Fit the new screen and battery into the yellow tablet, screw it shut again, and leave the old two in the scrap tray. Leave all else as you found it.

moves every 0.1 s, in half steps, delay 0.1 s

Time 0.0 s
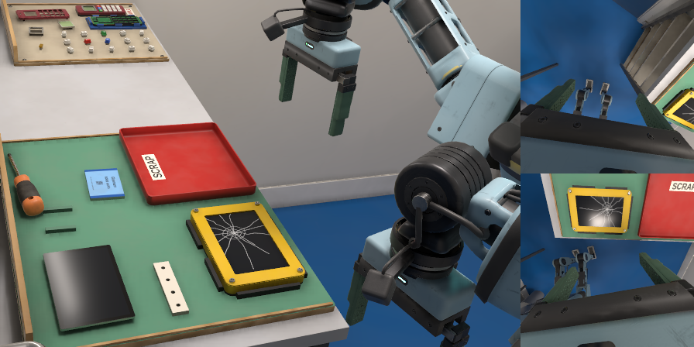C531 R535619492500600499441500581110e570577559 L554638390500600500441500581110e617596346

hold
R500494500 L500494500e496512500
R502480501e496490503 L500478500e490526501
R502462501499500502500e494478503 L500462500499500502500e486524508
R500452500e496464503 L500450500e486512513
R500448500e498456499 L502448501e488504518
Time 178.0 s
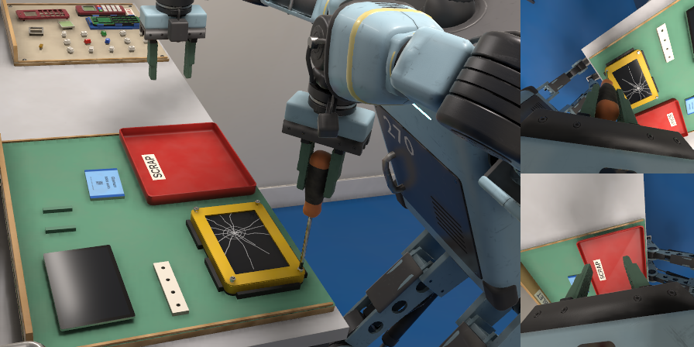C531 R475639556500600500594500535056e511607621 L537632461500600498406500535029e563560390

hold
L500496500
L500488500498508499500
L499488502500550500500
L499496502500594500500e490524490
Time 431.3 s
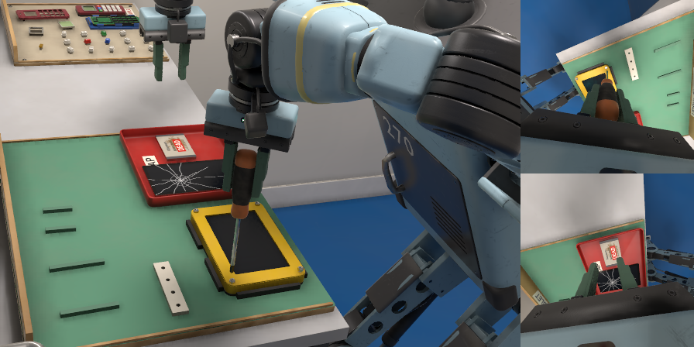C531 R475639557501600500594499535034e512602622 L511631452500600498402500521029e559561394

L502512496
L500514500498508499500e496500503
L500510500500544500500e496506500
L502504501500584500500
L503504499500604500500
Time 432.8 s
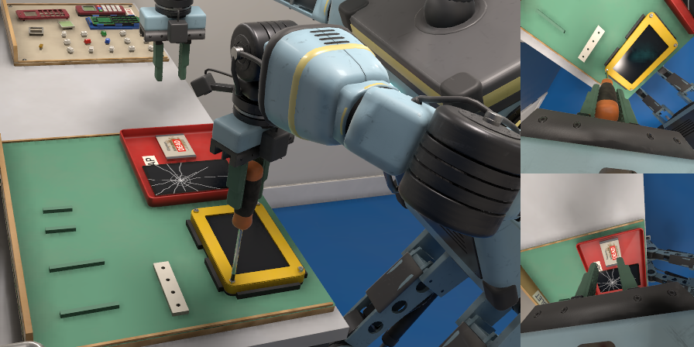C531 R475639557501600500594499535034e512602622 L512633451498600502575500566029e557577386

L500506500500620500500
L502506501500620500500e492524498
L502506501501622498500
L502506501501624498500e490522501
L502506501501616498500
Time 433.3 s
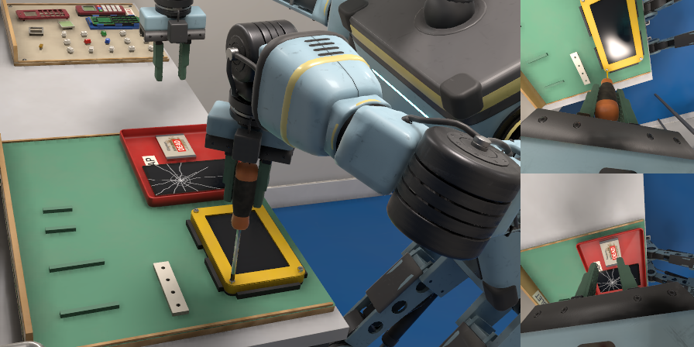C531 R475639557501600500594499535034e512602622 L512633451500600502596500472030e555582385

L504506502501578498500
hold
L504506502501516498500
hold
hold
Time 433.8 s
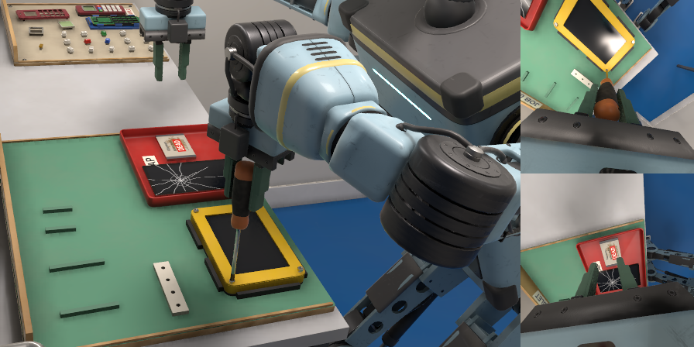C531 R475639557501600500594499535034e512602622 L512633451500600502577501436033e554585385

L500506500499490497500
L500506500499476497500
L500506500501480498500
hold
hold
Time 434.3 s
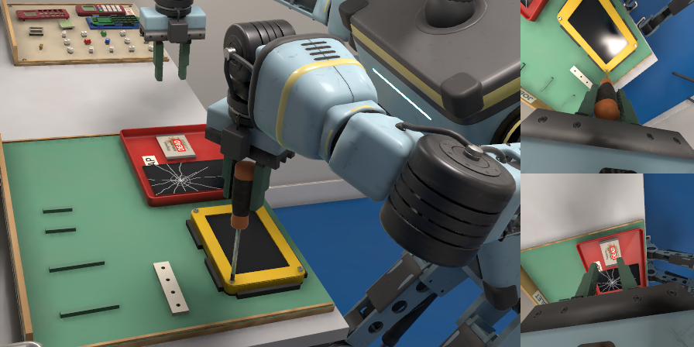C531 R475639557501600500594499535034e513602622 L512633451501600502583501445033e554585385

L500504500501488498500
L499502502499480497500e502490501
L499490502500486500500
L502476501500484500500
L511470506500446500500
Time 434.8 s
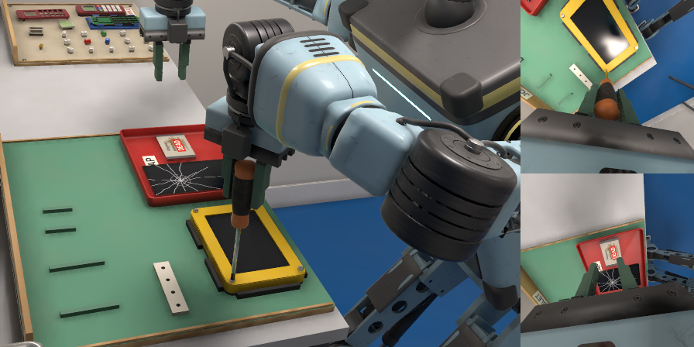C531 R475639557501600500594499535034e513602622 L512632451501600502587500451033e554583386

L522474514500406500500e511464504
L536484522498394499500e517448507
L549492527497398496500e515450510
L554498534499402497500e511456513
L555500541501402498500e509458516
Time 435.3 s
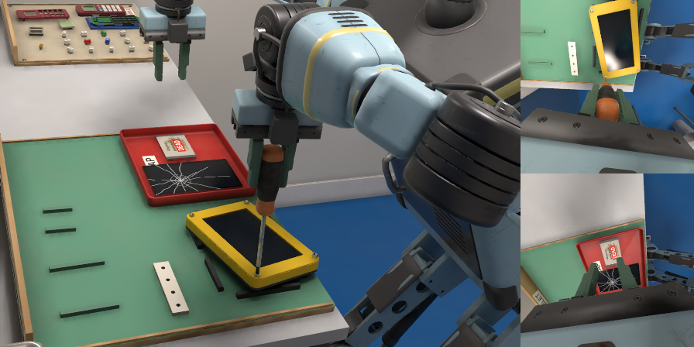C531 R475639556501600500594499535034e512602622 L521628456499600502596500529029e558574386

L552500542502402501500e508460518
L549504540502400501500e509458521
L544504536502398501500e511452526
L532504529504394502500e513456523
L516506520505392503500e515462519
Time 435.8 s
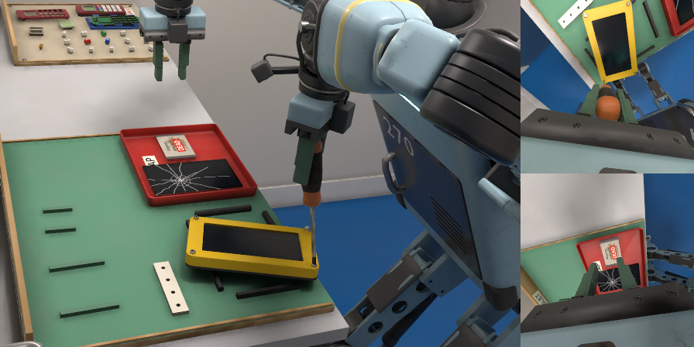C531 R475639556501600500594499535034e512602622 L533629464499600498544502590029e560561393

L504504514507422504500
L497502510507466504500
hold
hold
L494502506e501512485
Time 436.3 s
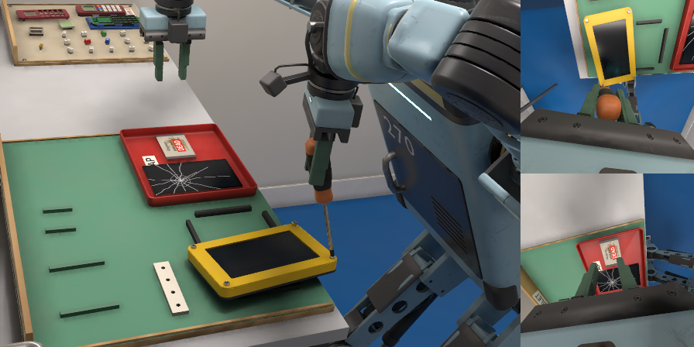C531 R475639556501600500594499535034e512602622 L536630466499600497492503600029e561555397

L495502504509496505500e502520480
L497504501511498506500
L497504496512498507500e508526468
L500504496512498507500
L501504494512498507500
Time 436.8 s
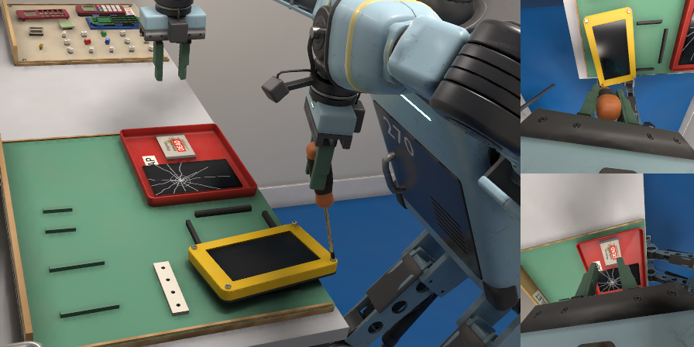C531 R475639556501600500594499535034e512602622 L537631464498600500492500600029e562559393

L501504494512500507500
L502506492511500506500
L502506492509500505500
L502504492507500504500
L501502494505500503500
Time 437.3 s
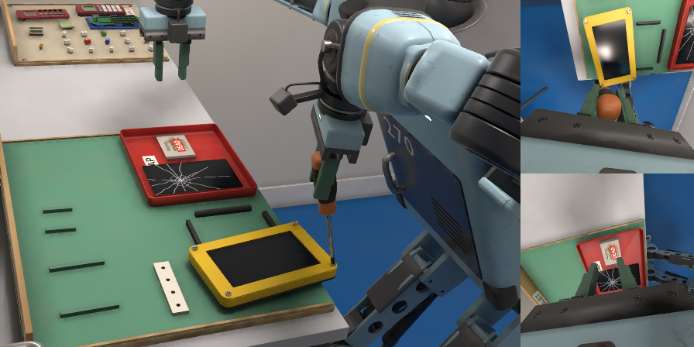C531 R475639557501600500594499535034e512602622 L538632462494600506492493599029e566563386

L503504495
L502504496
hold
L501504498
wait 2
L505502498498502504500
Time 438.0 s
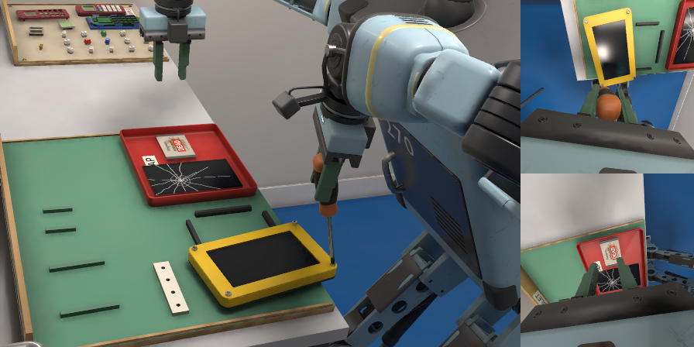C531 R475639557501600500594499535034e512602622 L538632461493599509491490599029e568564384

L510500499498502508500e502506496
L513500500497502510500e499512493
L512500502499500511500e501508494
L511500501500500509500e505502496
L511500501500500509500
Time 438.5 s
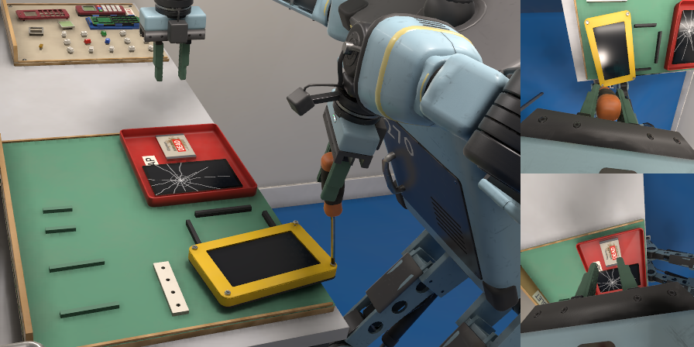C531 R475639557501600500594499535034e512602622 L541632461486599508492490599029e569565382

L506500501
hold
hold
L500500500500498500500
L501498498499496502500
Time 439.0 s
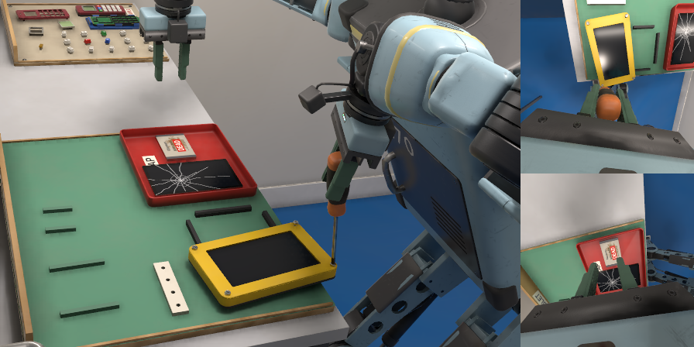C531 R475639557501600500594499535034e512602622 L542631461483598508493490599029e570564382

hold
L500498500
L500498500
hold
hold
L496500498501500498500
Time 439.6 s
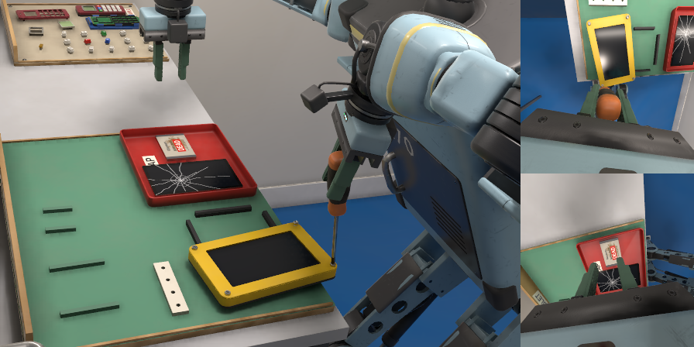C531 R475639557501600500594499535034e512602622 L542631461482598508491491599029e570564382

L494502494503500495500
L493498492506500494500
L492494493505500496500
L495494497
hold
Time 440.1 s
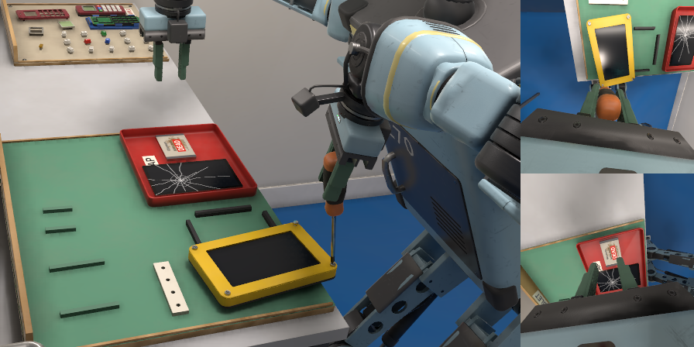C531 R475639556501600500594499535034e512602622 L541630459485598511490488599029e571566380

hold
L494490490
L489480478
L493476462497508496500
L500478445494520494500
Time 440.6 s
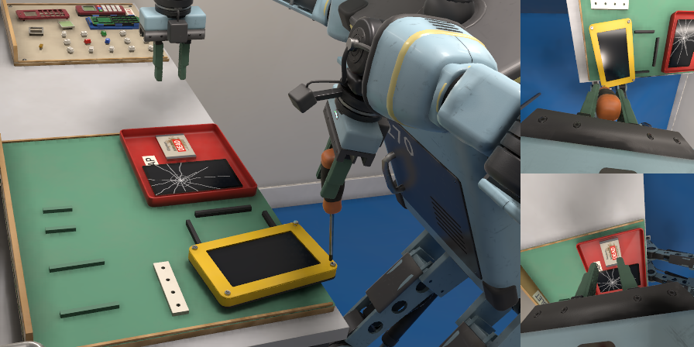C531 R475639557501600500594499535034e512602622 L539628456486598510491488599029e573567378

L504478425491530491500
R502500496 L506476410490534490500e554522463
R510504482500490500500 L507474404488536489500e554520468
R517508464500478500500 L508474406487536491500e548518474
R530514441500464500500 L505480423490530492500e537516482
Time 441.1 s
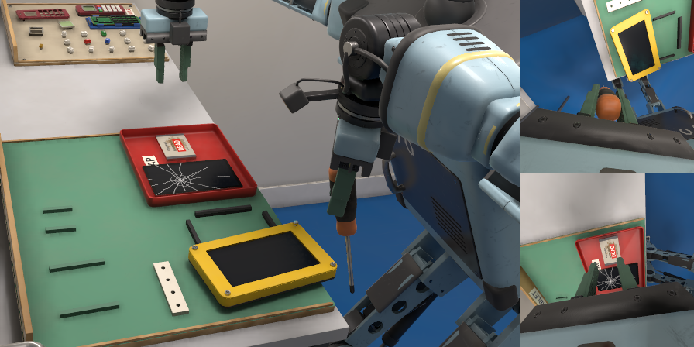C531 R476640554501600500592499540034e512602621 L540621434496600504520497598029e585572369

R539518421498452499500 L504484443492522493500
R545522409498444499500 L503492470496512495500
R547522405498442499500
R549522402498440499500 L500500500
R550522400498440499500
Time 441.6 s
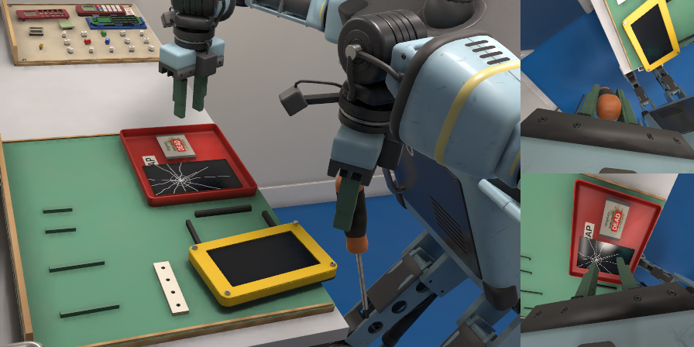C531 R488645531501600500563499578034e500605608 L541618424501600500533500594029e591575366

R549522402498440499500
R549524402498440499500
R549524402498440499500e466510395
R549522402497440501500
R549522402497440501500
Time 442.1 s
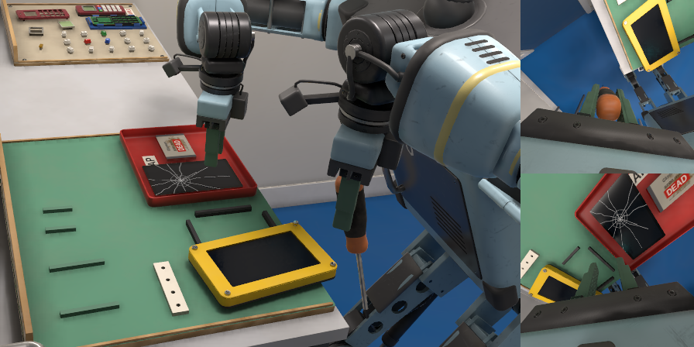C531 R501651504501600500510500599034e488609582 L541618424500600500533500594029e591575366

R549522402498440499500
R546520407498444499500
R543518417498450499500
R534516434500460500500
R523512453499472502500
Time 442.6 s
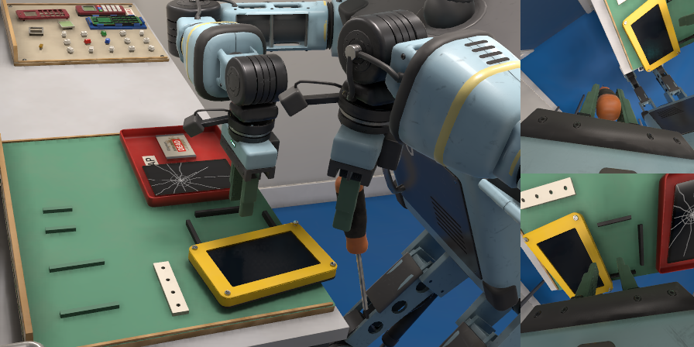C531 R513657479501600500460500591034e486613553 L541618424501600500533500594029e591575366

R512504477497486501500
R503500495
hold
hold
R502514501
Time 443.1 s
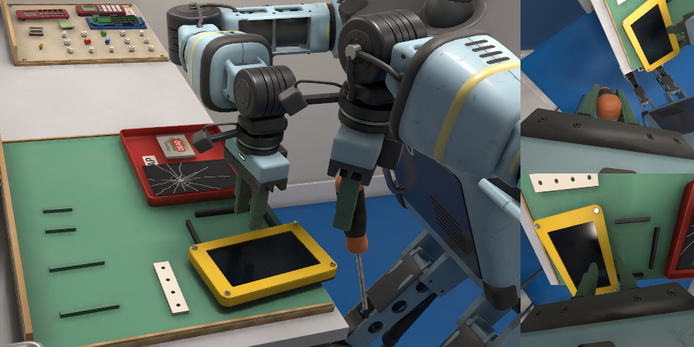C531 R515658475501600499451501587034e486613546 L541618424500600500533500594029e591575366

R502528501
R501534503
R503530504
R502524501500502500500
R500520500
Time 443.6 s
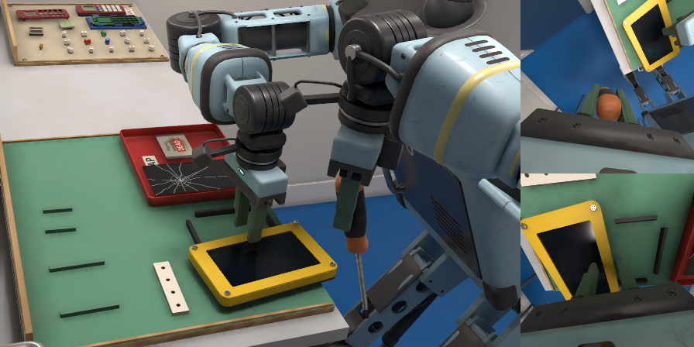C531 R516665475501600499451501587034e487617547 L541618424500600500533500594029e591575366

R500514500
R500508500
hold
hold
R499502502501500498466
hold
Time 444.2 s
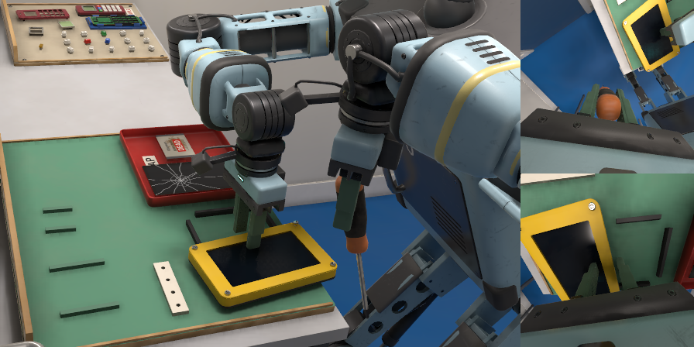C531 R516667475501600499452501588034e487618547 L541618424500600500533500594029e591575366

hold
hold
R500502500
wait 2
R500498500
R500496500
R500494500
R500492500
R501492498
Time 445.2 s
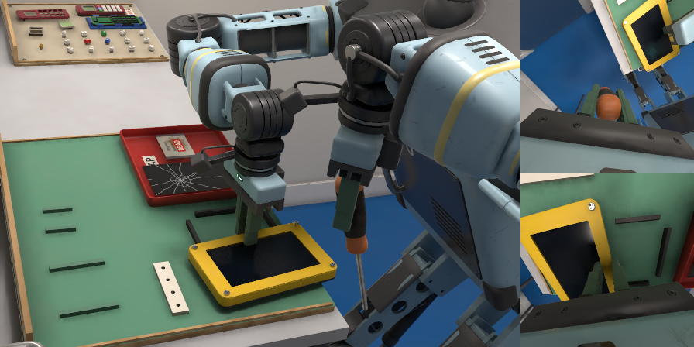C531 R516667475501600500452500588018e487618547 L541618424501600500533500594029e591575366

R501494498
hold
hold
R500496500496500498500
R500496500493500496500
R500496500491500495500
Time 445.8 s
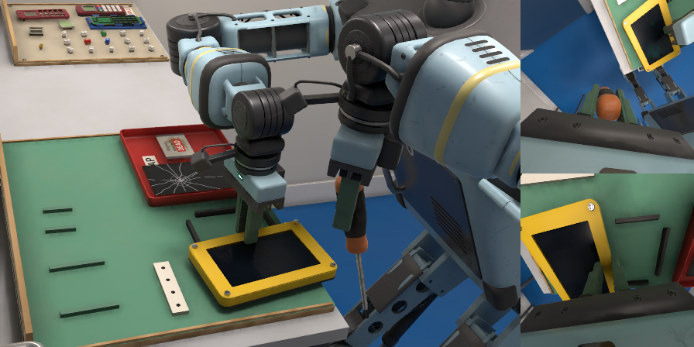C531 R516666475501600500452501588018e487618547 L541618424500600500533500594029e591575366

R500496500493500496500
R503496499495500497500
R503496499
hold
hold
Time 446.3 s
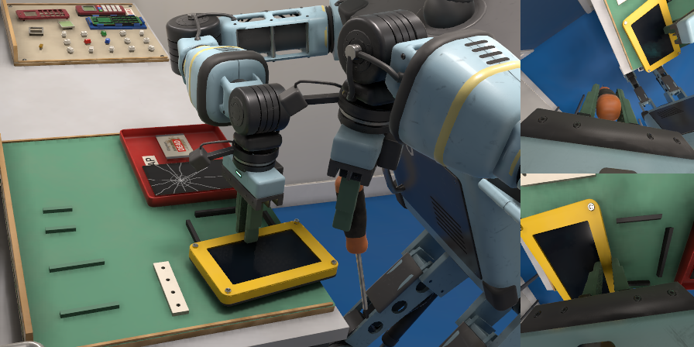C531 R516666475503600495452506588018e487619550 L541618424500600500533500594029e591575366

R501496503498504499500
R503496504498508499500
R503496506498514499500
R506496510498522499500
R508496514498530499500
R513498514500536500500
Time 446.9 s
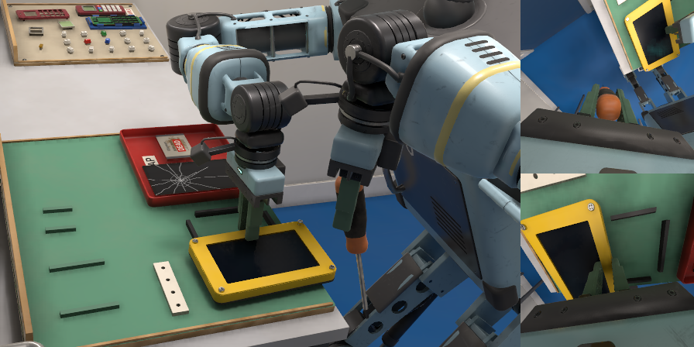C531 R516666476503600495459506591018e487619551 L541618424500600500533500594029e591575366

R513502514502538501500
R507502508500524500500e500496504
hold
hold
hold
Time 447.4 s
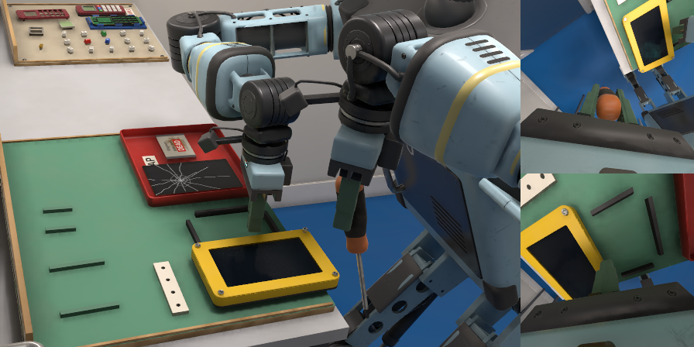C531 R519665479502600494485506599000e487619553 L541618424500600500533500594029e591575366

R499490497500498500534
R499482493502494501500
R500486487504486500500
R499496481506476501500
R498502478506474501500
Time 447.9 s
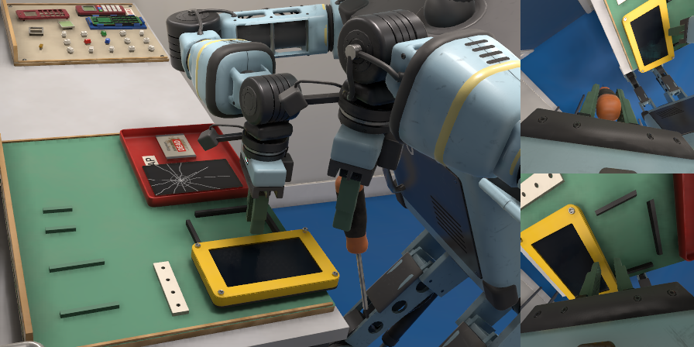C531 R519663478502600495482505598025e487617550 L541618424501600500533500594029e591575366

R499506481506476501500
R500512488
R500518496
R500516500500500500500
R500510500
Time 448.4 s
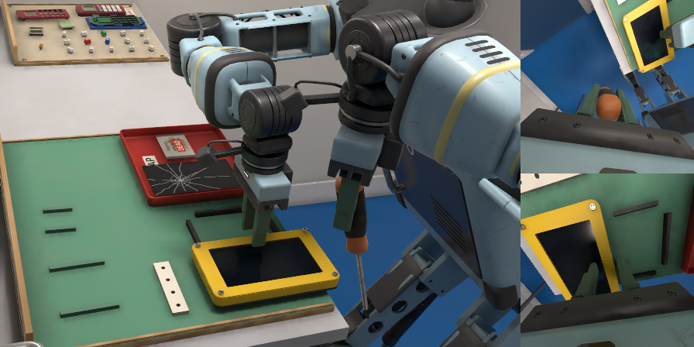C531 R518666474501600500465501594034e487617545 L541618424500600500533500594029e591575366

R498506499
R500504500
hold
R500502500
hold
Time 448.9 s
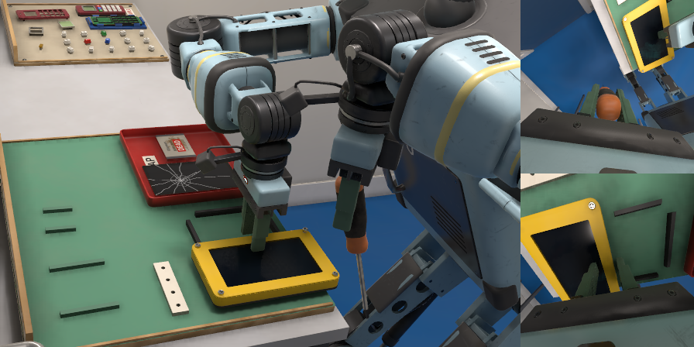C531 R518667474501600500464501593034e487618545 L541618424500600500533500594029e591575366

hold
R500500500500500500466
hold
hold
R500502500
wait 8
R500500500
R499498502
R493498512
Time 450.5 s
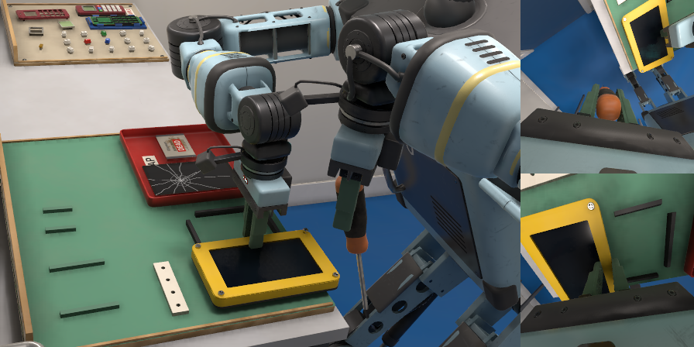C531 R518667474501600500464501593018e487618545 L541618424500600500533500594029e591575366

R488498523
R486498526
R487498527
R486498526
R486498526
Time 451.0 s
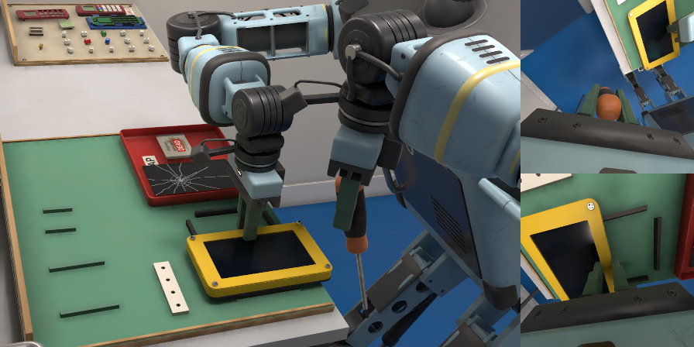C531 R516667479501600500464501593018e487618551 L541618424500600500533500594029e591575366

R485498528
R485498528
R486498526
R489498524
R494498515
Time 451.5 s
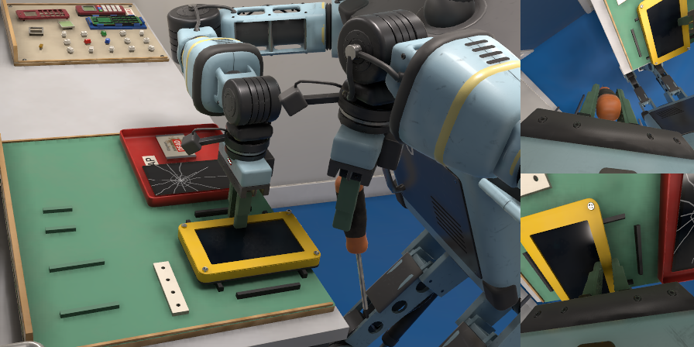C531 R511667487501600500464501593018e486618560 L541618424500600500533500594029e591575366

R497498505
hold
hold
R504498502500508500500
R506498501500514500500
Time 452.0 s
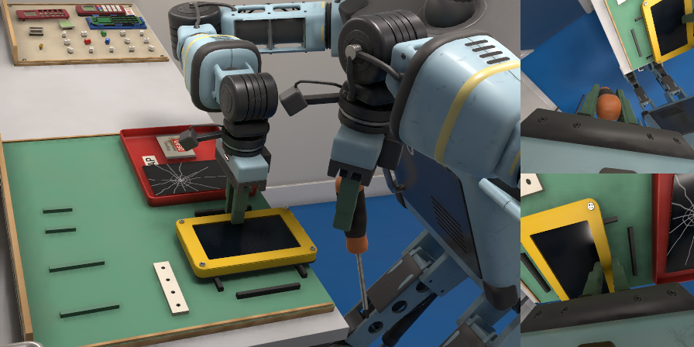C531 R511667489501600500465501594018e486618562 L541618424500600500533500594029e591575366

R510498503500520500500
R511498504500524500500
R512498502500526500500
R512498502500528500500
R515498501500530500500
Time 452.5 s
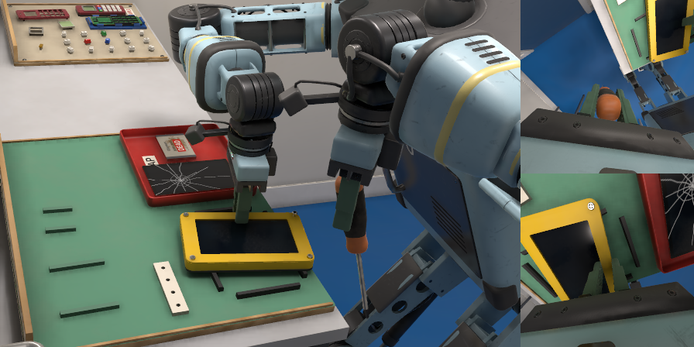C531 R513667489501600500483500599018e486619562 L541618424500600500533500594029e591575366

R515500501500532500500
R516500500500532500500
R514498499500532500500
R514498499500530500500
R513498498500528500500
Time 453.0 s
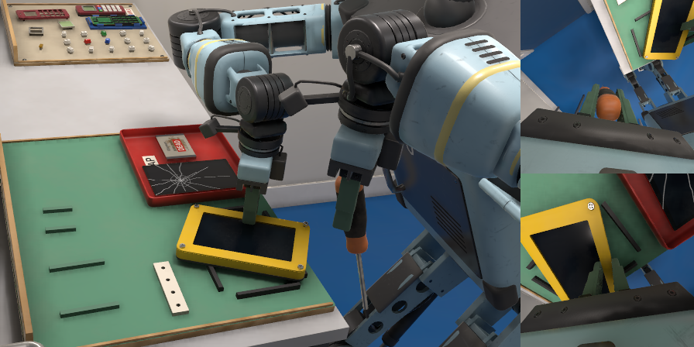C531 R517667489501600499513500599018e487620561 L541618424500600500533500594029e591575366

R513498498500526500500
R511498497500526500500e500496491
R511500497500522500500
R508500498500518500500
hold
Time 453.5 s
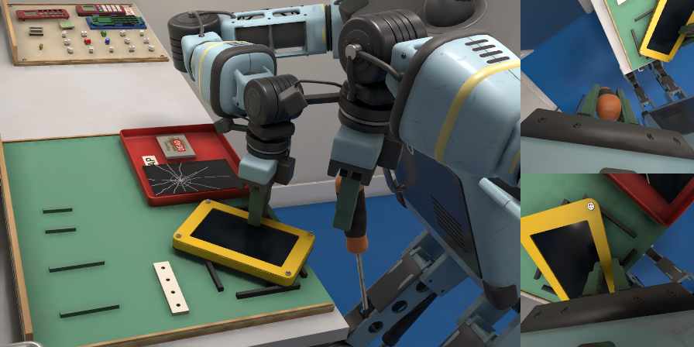C531 R521667488501600499538500592018e487621559 L541618424500600500533500594029e591575366

R500498500
hold
hold
R503498499500508500500
R505500498500514500500
R509500496500518500500
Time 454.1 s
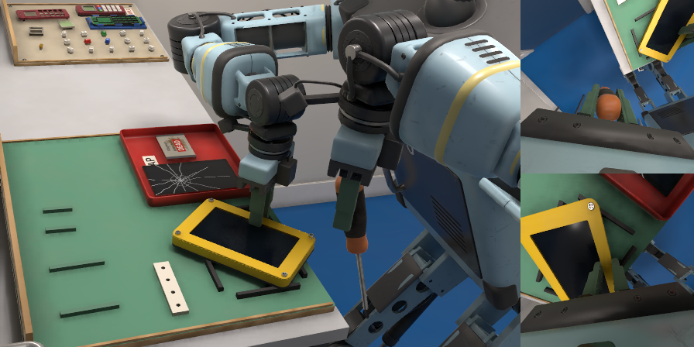C531 R521667488501600499544500590018e487621558 L541618424500600500533500594029e591575366

R509498496502522501500
R510498494502524501500
R510500494500526500500
R511500492500528500500
R511498492500528500500
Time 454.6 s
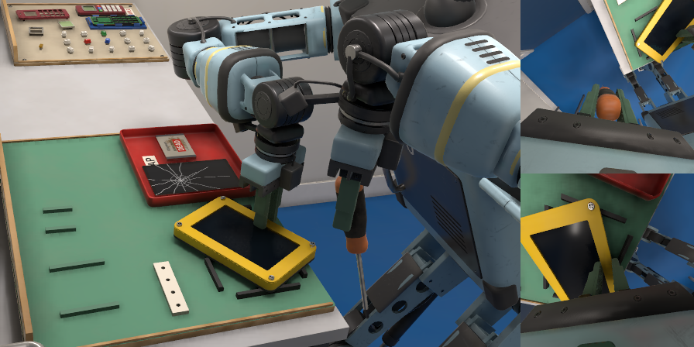C531 R524667487501600499563500578018e487623555 L541618424500600500533500594029e591575366

R510498490500530500500
R510498490500530500500
R509500491500528500500
R508500490500526500500
R508500490500524500500
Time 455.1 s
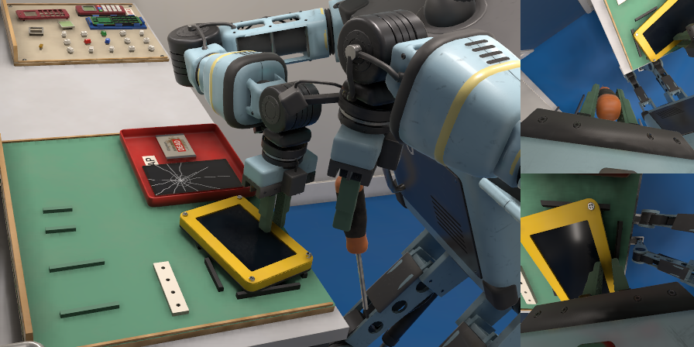C531 R526667484501600499581500558018e488624552 L541618424500600500533500594029e591575366

R507500492500522500500e498484487
R504500493500520500500e494474490
R503500495502516501500e496478491
R502500496502508501500
R501500498500504500500
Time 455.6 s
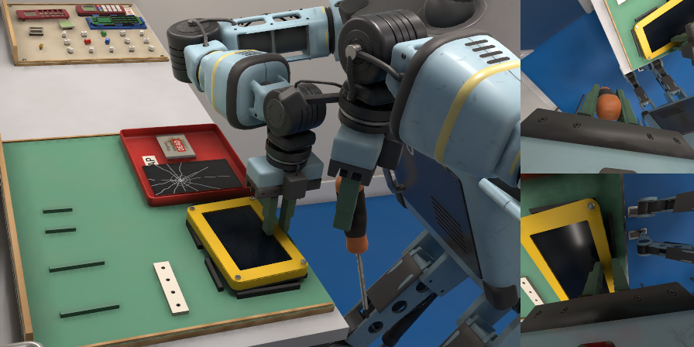C531 R528667482501600499590499543018e487621549 L541618424500600500533500594029e591575366

hold
hold
R500500500500504500500
R501500498500508500500
R502500496500510500500
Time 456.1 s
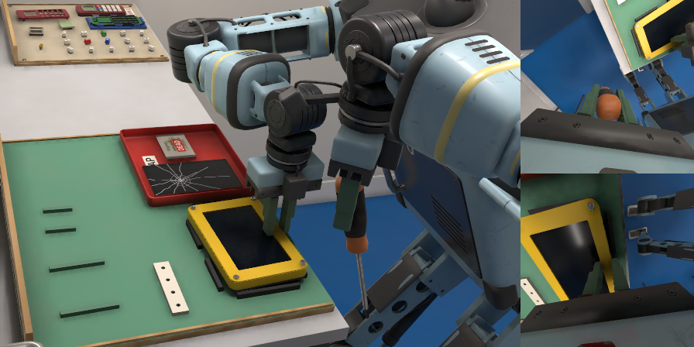C531 R528667482501600499592499540018e488621548 L541618424500600500533500594029e591575366

R502502496500508500500
R502502501501504498500
R502504501
R500504500
R498506499
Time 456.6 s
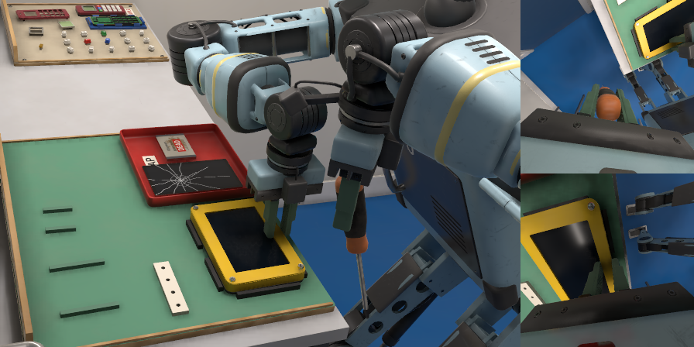C531 R529668482502600500593498536018e488622547 L541618424500600500533500594029e591575366

R497506501
R499506502
hold
hold
hold
R497500501500500500532
